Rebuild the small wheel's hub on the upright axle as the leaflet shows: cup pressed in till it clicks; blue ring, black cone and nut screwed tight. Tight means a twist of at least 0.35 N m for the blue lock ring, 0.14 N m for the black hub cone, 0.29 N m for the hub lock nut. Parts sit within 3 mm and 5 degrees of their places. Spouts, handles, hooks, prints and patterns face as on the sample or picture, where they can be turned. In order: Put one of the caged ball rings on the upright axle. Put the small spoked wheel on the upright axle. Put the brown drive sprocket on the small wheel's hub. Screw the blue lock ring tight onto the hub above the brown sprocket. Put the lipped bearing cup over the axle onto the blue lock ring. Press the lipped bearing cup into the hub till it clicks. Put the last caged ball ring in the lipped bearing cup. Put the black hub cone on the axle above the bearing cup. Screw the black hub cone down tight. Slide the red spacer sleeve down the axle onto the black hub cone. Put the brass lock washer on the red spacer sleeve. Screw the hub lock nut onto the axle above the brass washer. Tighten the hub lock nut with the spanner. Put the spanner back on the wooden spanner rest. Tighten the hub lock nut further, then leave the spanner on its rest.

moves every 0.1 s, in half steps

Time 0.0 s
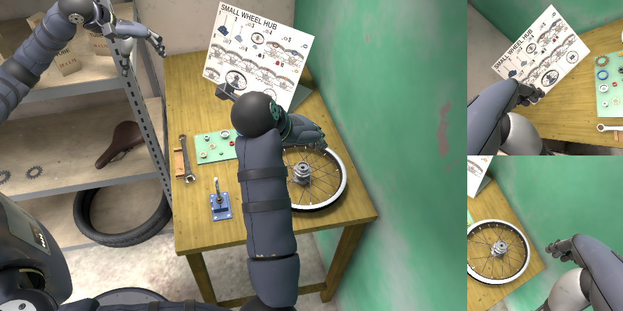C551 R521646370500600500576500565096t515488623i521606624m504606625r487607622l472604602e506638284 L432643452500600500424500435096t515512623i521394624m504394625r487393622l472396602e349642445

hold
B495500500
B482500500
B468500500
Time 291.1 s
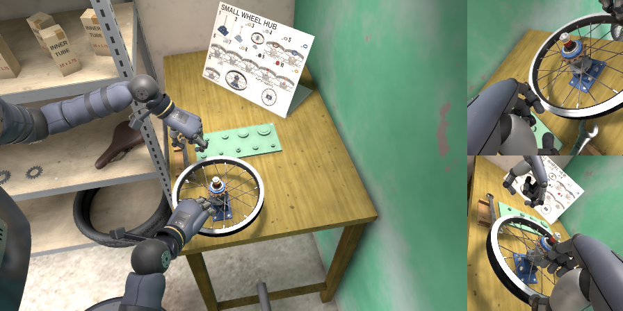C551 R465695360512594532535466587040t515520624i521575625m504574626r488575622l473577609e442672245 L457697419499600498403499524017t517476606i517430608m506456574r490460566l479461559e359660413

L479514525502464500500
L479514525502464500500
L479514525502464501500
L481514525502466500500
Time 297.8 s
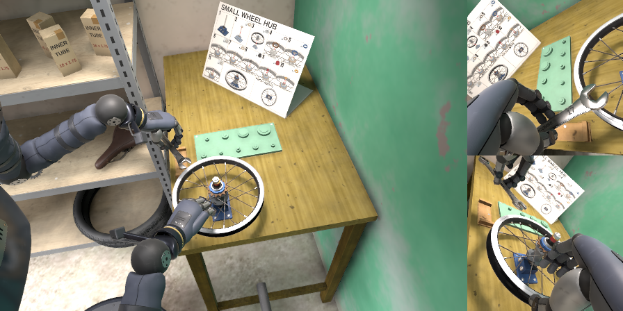C551 R465696360512594532535466587040t515520624i521575625m504574626r488575622l473577609e442672245 L444690417500600502422501438013t515466624i524439625m507439625r490458556l478458551e351672387

L501496451500464500500
L501498451502464500500
L501498451502466500500e532522452
L501496451500466500500e531516472
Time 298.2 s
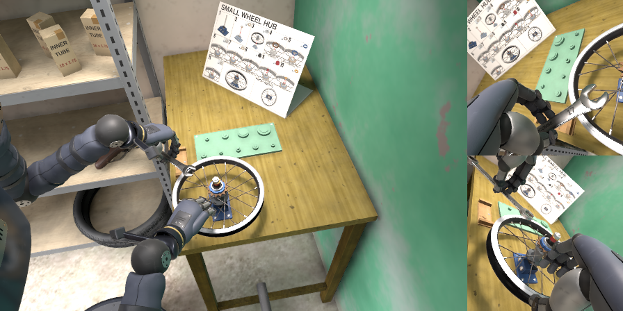C551 R465696360512594532535466587040t515520624i521575625m504574626r488575622l473577609e442672245 L444690406500600502441502419013t515466624i524439625m507439625r490458556l478458551e358678375

L501496451500464500500e530510487
L501498452500464500500e535510482
L501498452500464502500e539512464
L501496451500464502500e542514451
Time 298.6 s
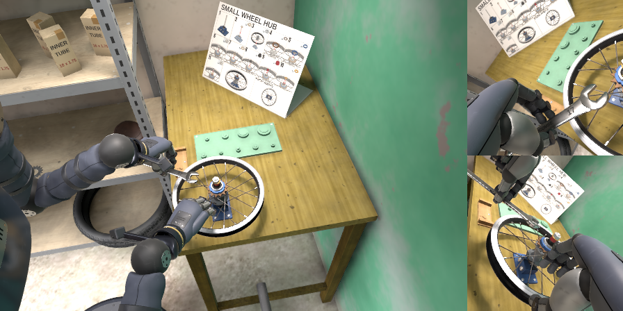C551 R465695360512594532535466587040t515520624i521575625m504574626r488575622l473577609e442672245 L444690396500600502466502406013t515466624i524439625m507439625r490458556l478458551e365681370

L506496454502466500500
L513498460502470500500
L523498474500478500500
L531498491
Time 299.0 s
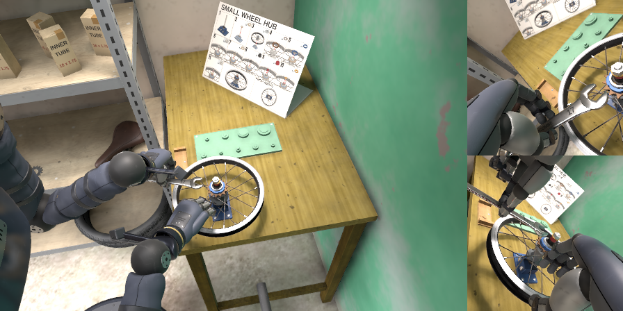C551 R465695360512594532535466587040t515520624i521575625m504574626r488575622l473577609e442672245 L447689387500600504488503401013t515466624i524439625m507439625r490458556l478458551e375682360

L527498500
L513500501
L502500501500500500500t502489497i499505499m499506498r500499500
hold
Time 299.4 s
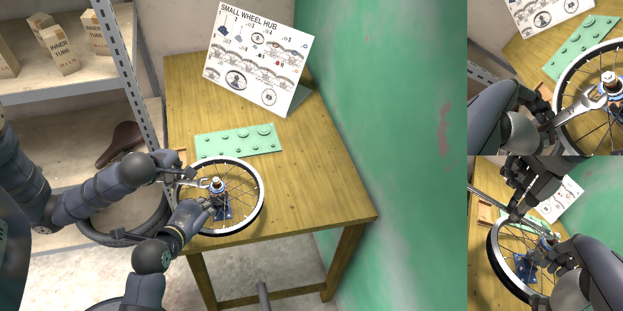C551 R465696360512594532535466587040t515520624i521575625m504574626r488575622l473577609e442672245 L451689387499600503489503401013t515466624i524439625m507439625r490458556l478458551e379683360

hold
hold
hold
hold
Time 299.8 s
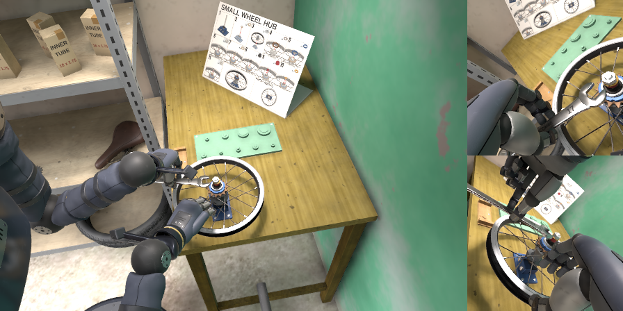C551 R465696360512594532535466587040t515520624i521575625m504574626r488575622l473577609e442672245 L451689387499600503489503401012t516466624i523438626m506439625r490457556l478458551e379683360

hold
R497492488500502500500 L501500504500504500500
R495486477498504500500 L502500508500510500500
R492484473498506500500 L502498510500512498500
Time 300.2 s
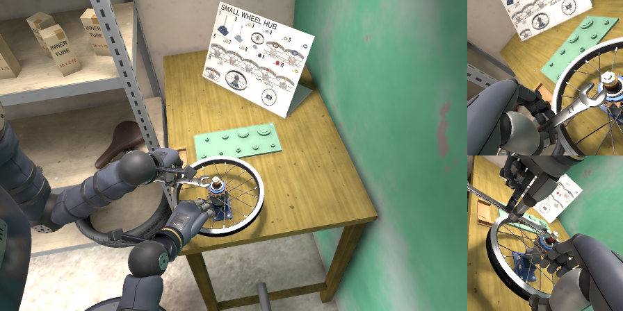C551 R465694357513594531536467587040t515520624i521575625m504574626r488575622l473577609e441672243 L451689388500600503485503401012t516466624i523438626m506439625r490457556l478458551e378683361

R491484471498506500500 L502498508500512498500
R490482465499506502500 L502498510500510498500
R489478461499508502500 L504498509500510498500
R489476460496508501500 L504498507500512498500
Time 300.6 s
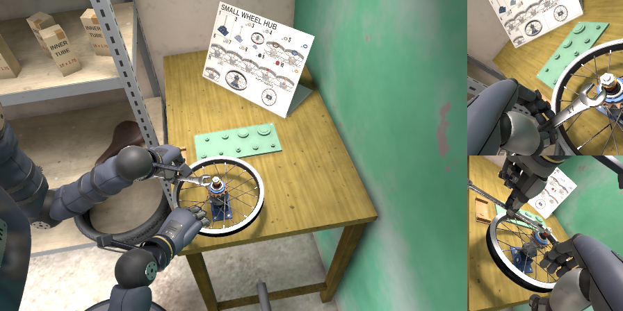C551 R462690350513595529541468585040t515520624i521575625m504574626r488575622l473577609e438673237 L452689390501600503477503403012t516466624i523438626m506439625r490457556l478458551e376682364

R490476457496508501500 L502498508500512498500
R488478458496508501500 L502498510500512498500t500490497m500505498
R488478458497506503500 L502498510500512498500
R491476459499506502500 L502498510500510498500
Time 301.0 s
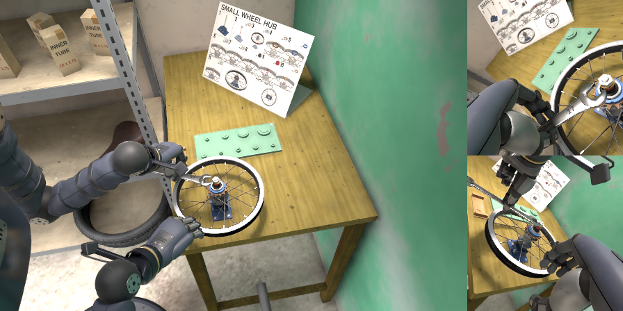C551 R460685340514596526546471584040t515520624i521575625m504574626r488575622l473577609e436672231 L453689392503600502468503405012t516466624i523439626m506439625r490457556l478458551e373682367

R491478459498508500500 L504498507501510498500e488498521
R489480461496508501500 L504498507501512496500e486496530
R490482467496506501500 L504498509499512496500e487494534
R493482469498506500500 L504500509500510498500e492492535
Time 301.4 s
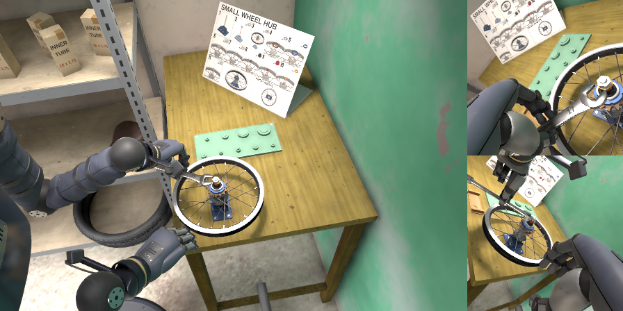C551 R458680332515596524551472581040t515520624i521575625m504574626r488575622l473577609e435672226 L454689394505600502460504408012t516466624i523439626m506439625r490457556l478458551e371681372

R493484471499506502500 L508500506500508500500e497494531
R493488477499504502500 L515498501500506500500
R495490481498502500500 L520498497
R496490484498502500500 L522498497
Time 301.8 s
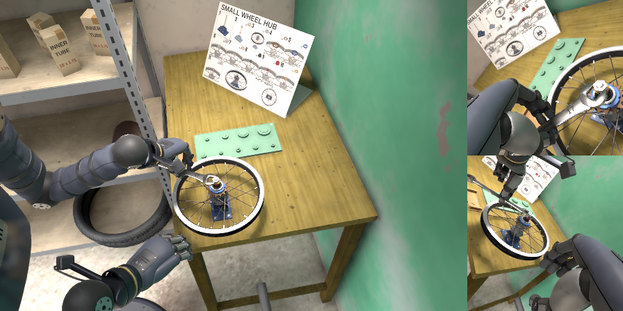C551 R457677327514596522554473580040t515520624i521575625m504574626r488575622l473577609e434671223 L457689395505600502456504410012t516466624i523439626m506439625r490457556l478458551e372681376

R497492486498504500500 L520498497
R498496492
R499498496
hold
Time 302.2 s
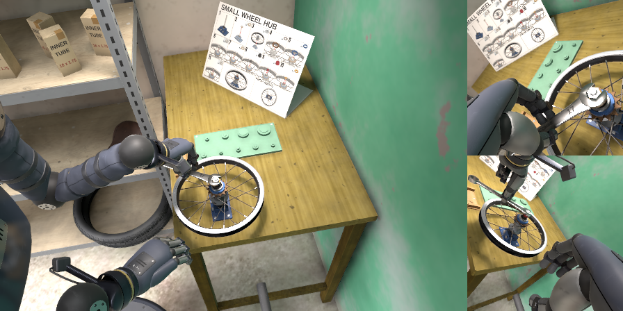C551 R456676325515597521555474579040t515520624i521575625m504574626r488575622l473577609e433671222 L459689394505600502456504410012t516466624i523439626m506439625r490457556l478458551e375681376

hold
Lt500487496i499507498m499506497
L503500503500506500500t501478492i499512496m499510495l500500501
L504500507500514500500t502474489i498514495m499512494
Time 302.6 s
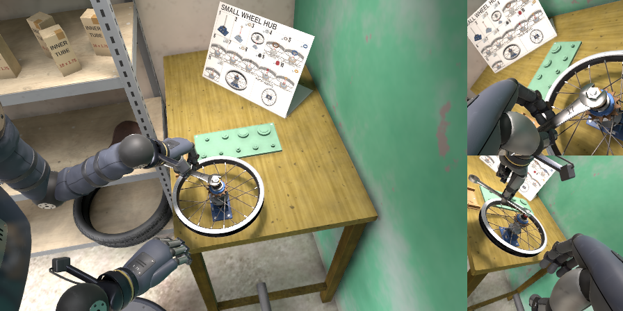C551 R456676324515597521555474579040t515520624i521575625m504574626r488575622l473577609e433671222 L460689395505600502453504412011t515466624i524439625m506440625r490457556l478458551e375681377

L504498509498516500500t502473488i498514494m500513494
L505498511500516500500t502473489l501500500
L505498511500516500500
L506498509500516498500i497514495
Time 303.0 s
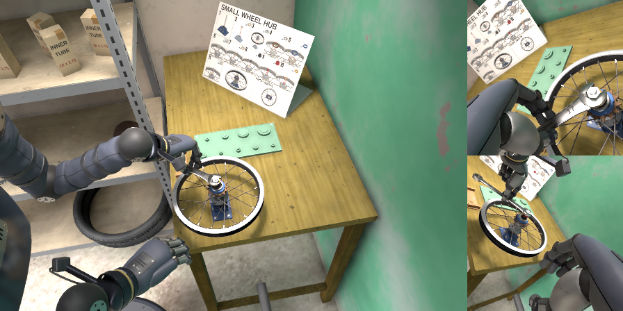C551 R456676325515597521555474579040t515520624i521575625m504574626r488575622l473577609e433671222 L461689397505600500443503418011t515466624i524440625m507440624r490457556l478458551e373680381

L506498509500516498500
L506498509500518500500
L507498511500518500500
L506500509500516500500
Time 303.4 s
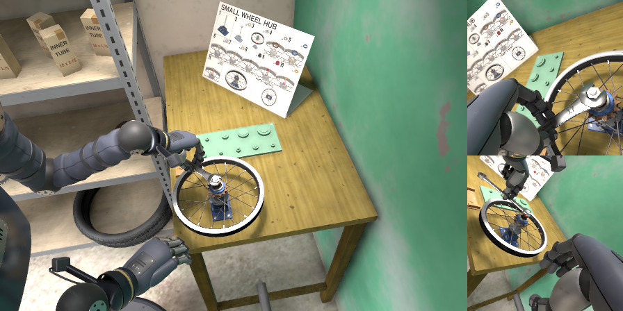C551 R456676325515597521555474579040t515520624i521575625m504574626r488575622l473577609e433671222 L462689399506600499433503426011t515466624i523439625m507440624r490457556l478458551e371678385

L506500509500514500500
L506498509500516500500
L506498509500516500500e494488526
L506498509500516498500e494488526
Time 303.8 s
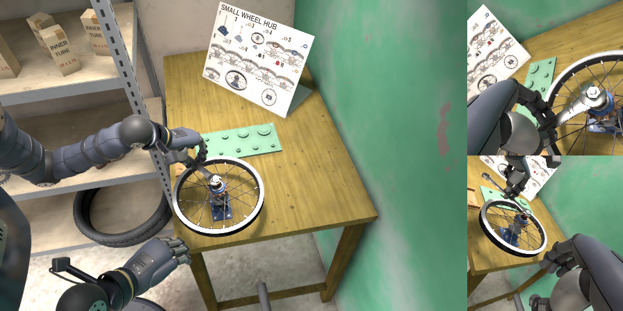C551 R456676324515597521555474579040t515520624i521575625m504574626r488575622l473577609e433671222 L464689401505600499424503435011t515466624i523439625m507440625r490457556l478458551e369676390

L508498508500516498500e495490522
L508498508500516500500
L508498508500516500500
L508498508500516500500
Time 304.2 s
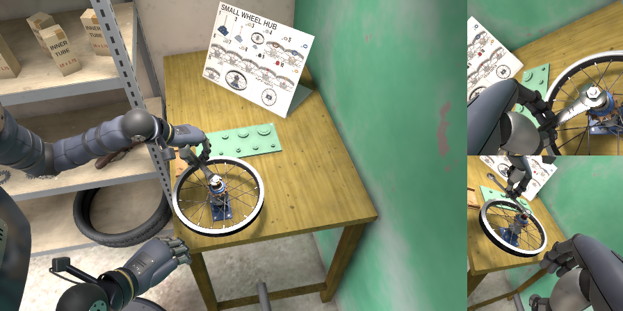C551 R456676324515597521555474579040t515520624i521575625m504574626r488575622l473577609e433671222 L465689403505600498417503445011t515466624i523439625m507440625r490457556l478458551e369674395

L508498506500514500500
L508498506500514500500
L508498508500516500500
L510498508500516498500
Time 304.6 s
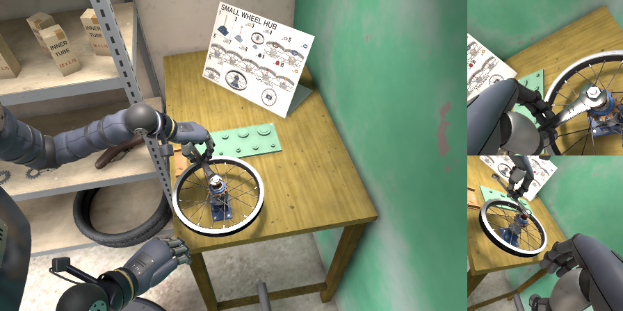C551 R456676324515597521555474579040t515520624i521575625m504574626r488575622l473577609e433671222 L467689404505600497411503455011t515466624i523439625m507440625r490457556l478458551e369672399

L510500506500516498500
L508500506500516500500
L510498506500516500500
L510498506500516500500
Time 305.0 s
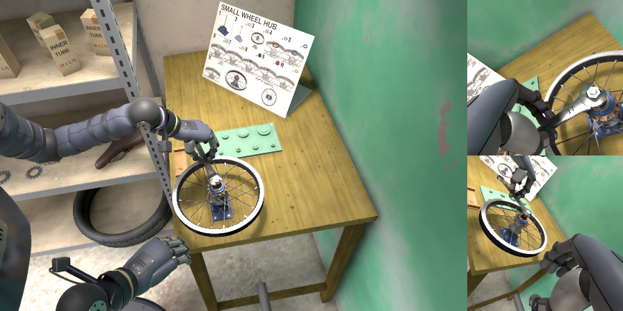C551 R456676324515597521555474579040t515520624i521575625m504574626r488575622l473577609e433671222 L470689405505600497406503466011t515466624i523439625m507440625r490457556l478458551e369670403

L510498506500516500500
L510498506500516500500
L512498506500516500500
L511498504500516500500
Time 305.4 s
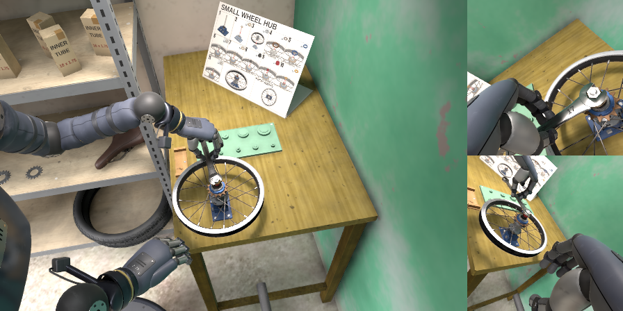C551 R456676324515597521555474579040t515520624i521575625m504574626r488575622l473577609e433671222 L472689406504600496403503478011t515466624i523440625m507440625r490457556l478458551e370667407

L509498504500516498500
L509500504500516498500
L511500504500516500500
L511498504500516500500
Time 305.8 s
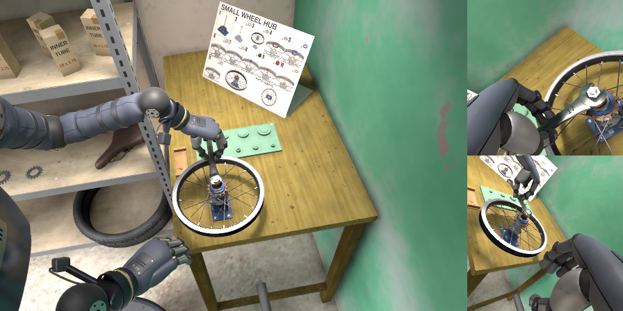C551 R456676324515597521555474579040t515520624i521575625m504574626r488575622l473577609e433671222 L474689407504600495401503490011t515466624i523439625m507440625r490457556l478458551e372665410

L511498504500516500500
L511498502500516500500
L511498502500514500500
L511498502500514500500
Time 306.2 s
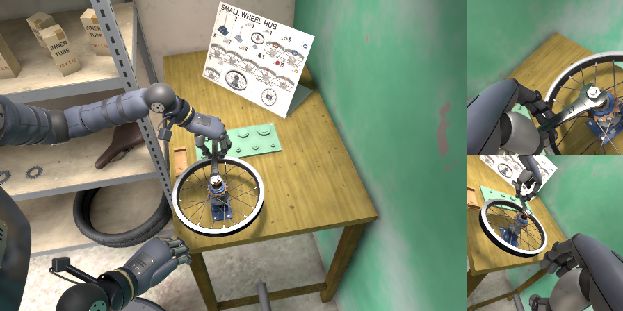C551 R456676324515597521555474579040t515520624i521575625m504574626r488575622l473577609e433671222 L477689407503600495400503502011t515466624i523439625m507440624r490457556l478458551e374663413

L511500502500516500500
L513500501500516500500
L513498501500516500500
L510498500500516498500
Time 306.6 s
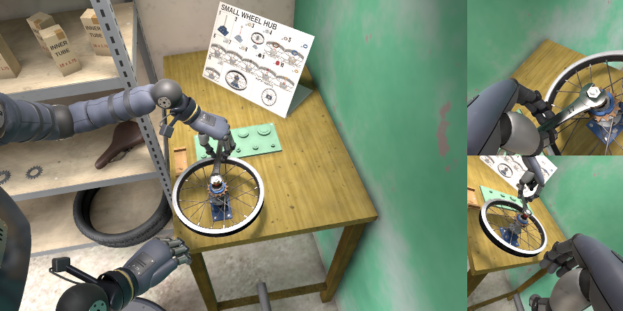C551 R456676324515597521555474579040t515520624i521575625m504574626r488575622l473577609e433671222 L479689407502600495401503514011t515466624i523439625m507440625r490457556l478458551e377661416

L510498500500516498500
L510498500500516500500
L512498499500516500500
L512500499500516500500
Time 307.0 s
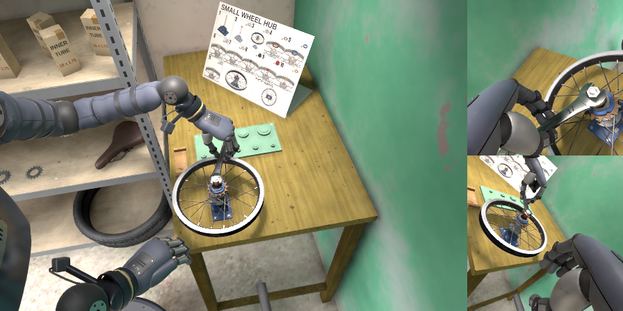C551 R456676324515597521555474579040t515520624i521575625m504574626r488575622l473577609e433671222 L482689407502600494404503526011t515466624i523439625m507440624r490457556l478458551e380659417

L512500499498516500500
L510498498498516500500
L512498497500516500500
L512498497500516500500
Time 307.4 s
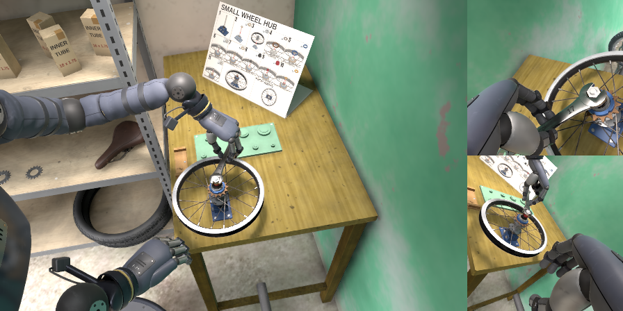C551 R456676325515597521555474579040t515520624i521575625m504574626r488575622l473577609e433671222 L484689406501600494408503538011t515466624i523439625m507440624r490457556l478458551e385658418

L512498497500516500500
L511498495500516500500
L509500496500516500500t501473488m499512495
L509500496500516500500
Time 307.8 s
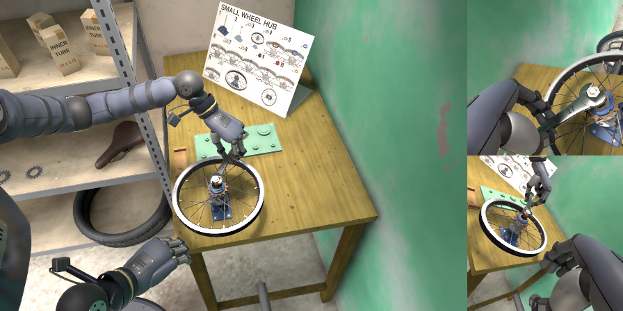C551 R456676324515597521555474579040t515520624i521575625m504574626r488575622l473577609e433671222 L486690406500600494413503549011t515466624i523439625m507440625r490457556l478458551e389657419

L511498495500516500500
L511498495500516500500
L509498494500516498500
L509498494500516500500
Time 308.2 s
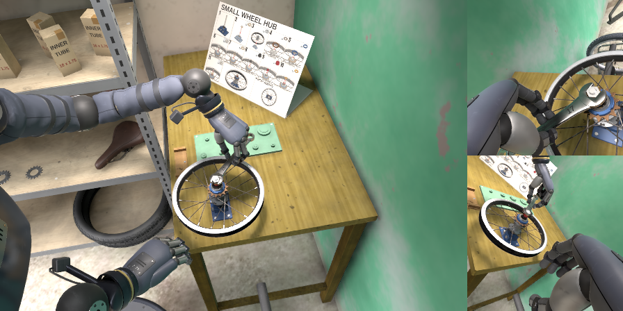C551 R456676324515597521555474579040t515520624i521575625m504574626r488575622l473577609e433671222 L489689404500600494420504559011t515466624i523439625m507440625r490457556l478458551e393656419

L511498493500516500500
L509500494500516500500
L509498494500516500500
L509498494500516500500
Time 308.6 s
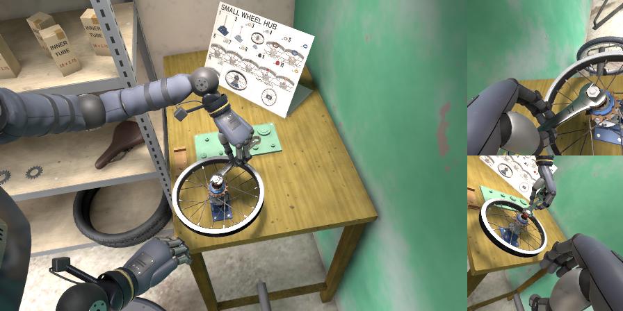C551 R456676324515597521555474579040t515520624i521575625m504574626r488575622l473577609e433671222 L491689403499600494428503569011t515465624i523439625m507440625r490457556l478458551e398655418

L509498494500516500500
L508498492500516500500
L508498492500516500500
L508500492500516500500
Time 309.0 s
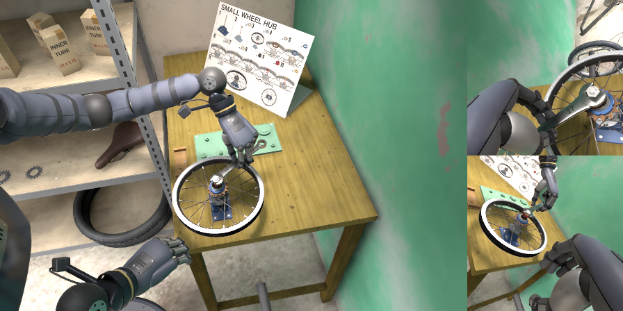C551 R456676325515597521555474579040t515520624i521575625m504574626r488575622l473577609e433671222 L493689401498600494437504577011t515465624i523439625m507440625r490457556l478458551e403655417

L508498492500516500500
L508498492500516500500
L508498490500516500500
L508498490500516500500
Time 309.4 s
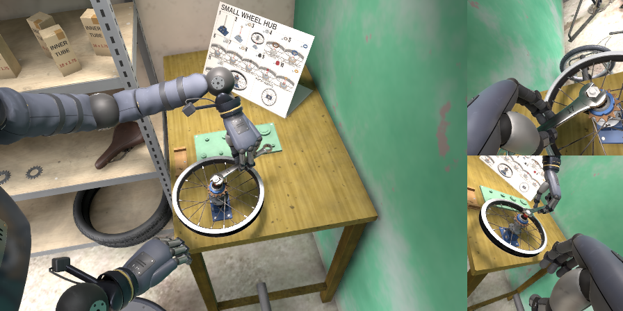C551 R456676325515597521555474579040t515520624i521575625m504574626r488575622l473577609e433671222 L494690399497600494446504584011t515465624i523439625m507440625r490457556l478458551e408654416

L506498490500516500500
L506498490500516500500
L506500490500516500500
L506500490500516500500
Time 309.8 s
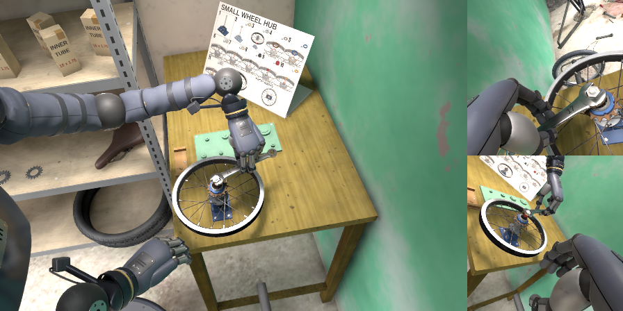C551 R456676325515597521555474579040t515520624i521575625m504574626r488575622l473577609e433671222 L496690397497600494457504590011t515465624i523439625m507440625r490457556l478458551e413652415

L506498490500516500500
L506498490500516500500
L506498488500516500500
L506498488500516500500
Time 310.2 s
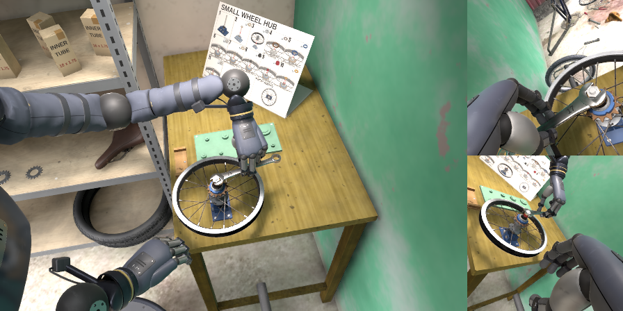C551 R456676325515597521555474579040t515520624i521575625m504574626r488575622l473577609e433671222 L497690395496600495468504595011t515465624i523439625m507440625r490457556l478458551e417651413

L504498489500516502500
L504498489500516502500
L504498489500516500500
L504498489500516500500
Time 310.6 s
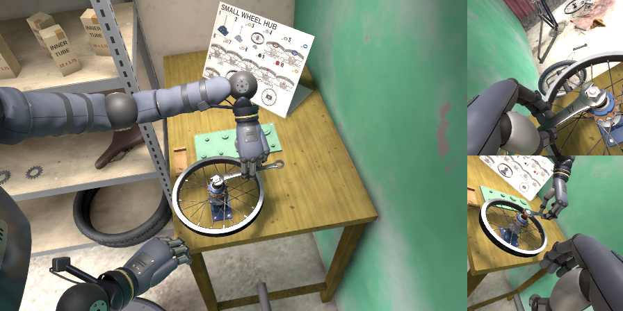C551 R456676325515597521555474579040t515520624i521575625m504574626r488575622l473577609e433671222 L498690393495600495480504598011t515465624i523439625m507440625r490457556l478458551e421650411

L502498489500516500500
L504498489500516500500
L501498487500516500500
L501498487500516500500
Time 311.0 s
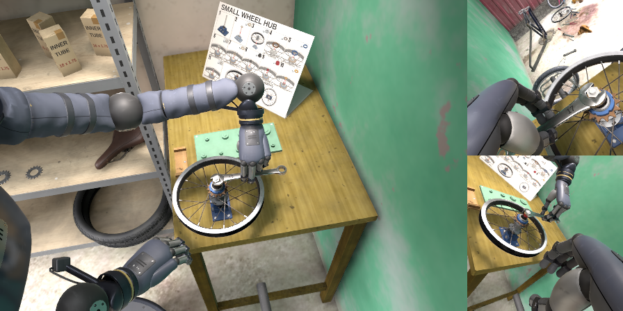C551 R456676325515597521555474579040t515520624i521575625m504574626r488575622l473577609e433671222 L498690390495600496492504600011t515466624i523439625m507440625r490457556l478458551e425648409

L502498489500516500500
L502498489500516500500
L499500488500516500500
L499498488500516500500
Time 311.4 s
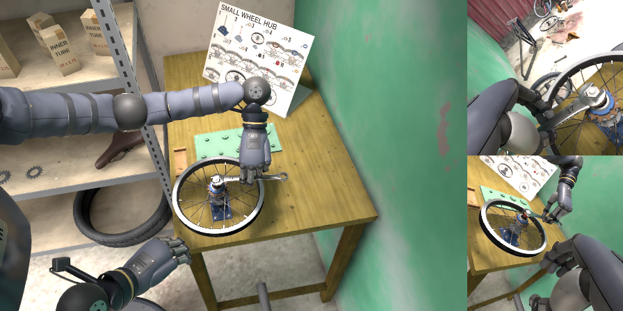C551 R456676325515597521555474579040t515520624i521575625m504574626r488575622l473577609e433671222 L498690388494600496505504600011t515465624i523439625m507440625r490457556l478458551e429647407

L501498487500516500500
L499498488500516500500
L499498488500516500500
L499498488500516500500
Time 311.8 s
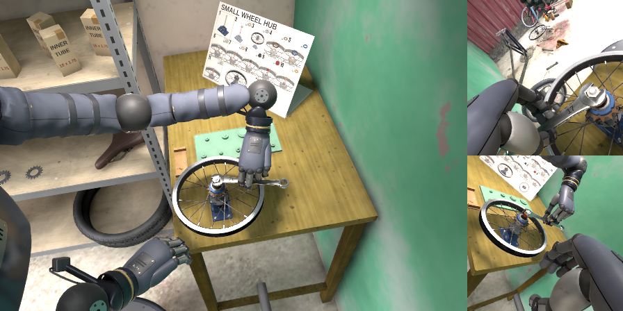C551 R456676325515597521555474579040t515520624i521575625m504574626r488575622l473577609e433671222 L498690386494600497517504599011t515465624i523439625m507440625r490457556l478458551e432646405

L497498488500516500500t501474489i499514495
L497498488500516500500
L497498488500518500500
L497498488500518500500
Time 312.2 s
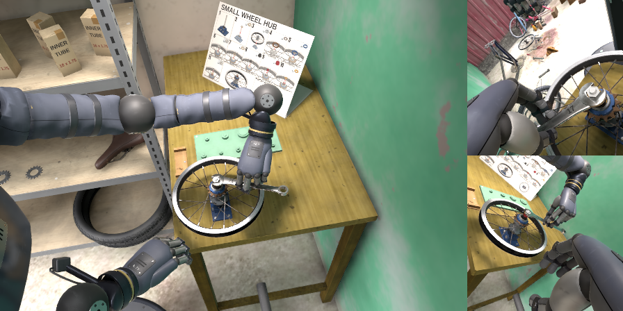C551 R456676324515597521555474579040t515520624i521575625m504574626r488575622l473577609e433671222 L498690383494600498529504596011t515466624i525439625m507440625r490457556l478458551e435645403

L495498489500516500500
L495498489500516500500e510488500
L496498491500516502500e511484502
L496498491500516500500e510486500
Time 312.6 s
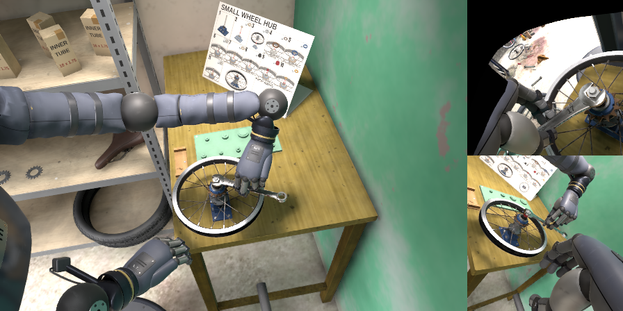C551 R456676324515597521555474579040t515520624i521575625m504574626r488575622l473577609e433671222 L498690381493600499540504591011t515466624i525439625m507440625r490457556l478458551e437642402

L495498489500516500500e508490498
R498500500 L493498489500516500500e508490498
L493498489498516500500e508490498
L494498491500516500500e510488500
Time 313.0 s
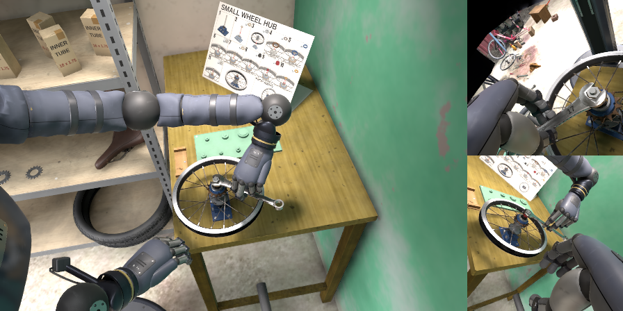C551 R456676325515597521555474579040t515520624i521575625m504574626r488575622l473577609e433671222 L497690378493600499551505586011t515466624i525439625m507440625r490457556l478458551e439640402

L494498491500518500500e510488500
L494498491500518500500e508490498
L493498489500516500500e508490498
L491498490500516500500e506492499
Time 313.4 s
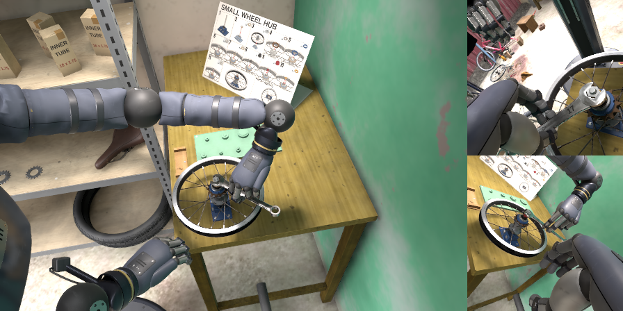C551 R456676325515597521555474579040t515520624i521575625m504574626r488575622l473577609e433671222 L495690376493600500561504579011t515466624i525439625m507440625r490457556l478458551e440638402

L492498492500516500500e506492499
L492498492500516500500e508488500
L492498492500516500500e509486502
L492498494500514500500e507488503
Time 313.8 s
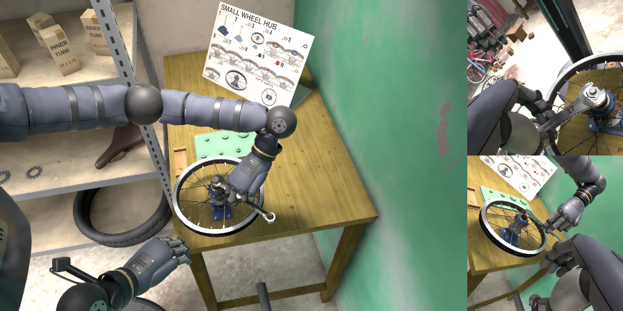C551 R456676325515597521555474579040t515520624i521575625m504574626r488575622l473577609e433671222 L494690374493600501570504571011t515466624i525439625m507440625r490457556l478458551e442636402

L495498497500508500500e504494501
hold
hold
L498498499500504500500
L495498495500510500500e504490501
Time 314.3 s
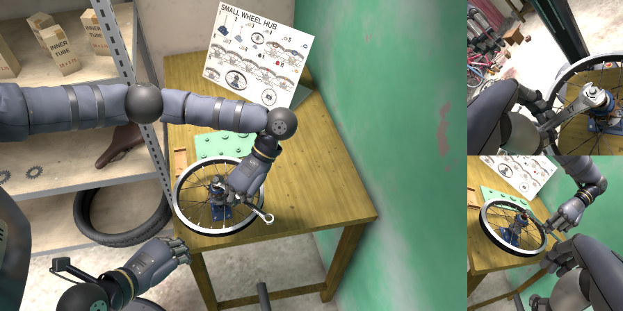C551 R456676325515597521555474579040t515520624i521575625m504574626r488575622l473577609e433671222 L494690374493600501572504569011t515466624i525439625m507440625r490457556l478458551e442635402

L492498494500514500500e507486503
L490498494500516500500e507486503
L490498492500516500500e506486501
L490498492500516500500e506486501
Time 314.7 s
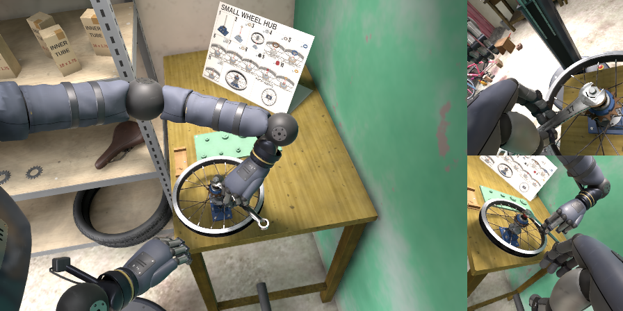C551 R456676325515597521555474579040t515520624i521575625m504574626r488575622l473577609e433671222 L492690372493600502580504560011t515466624i525439625m507440625r490457556l478458551e443632402

L490498494500516500500e506488501
L493498496500512500500t502474489e504492501
hold
hold
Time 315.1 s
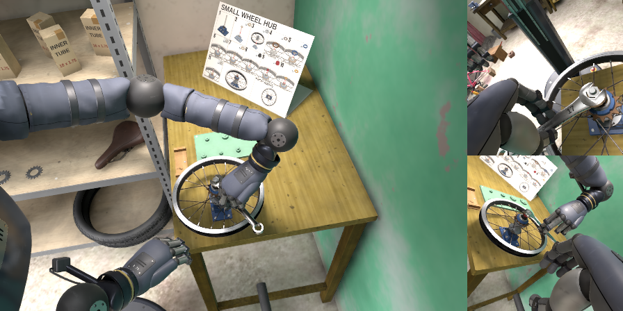C551 R456676324515597521555474579040t515520624i521575625m504574626r488575622l473577609e433671222 L491690371493600503584504554011t516466624i525439625m507440625r490457556l478458551e444630402

hold
L500496502
L500496502500498500500
hold
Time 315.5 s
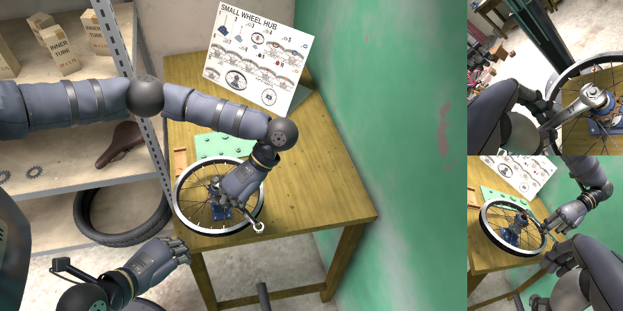C551 R456676324515597521555474579040t515520624i521575625m504574626r488575622l473577609e433671222 L491689371493600502584504555011t516466624i525439625m507440625r490457556l478458551e444630402

hold
L500498502500498500500t502476491i497513495m498511495
L501498504500496500500t501481493i498511496m498509496
Lt501484495i498509497m499507497
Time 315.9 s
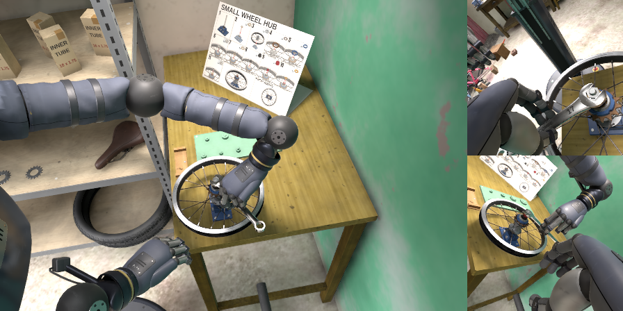C551 R456676325515597521555474579040t515520624i521575625m504574626r488575622l473577609e433671222 L491689371493600502583504556011t515466624i524439625m505440625r490457556l478458551e444630403

Lt501485495i498508497m500505498
Lt501487496
Lt500488496m500504498
L500498500t500489497i499507498m500504499
L505498497
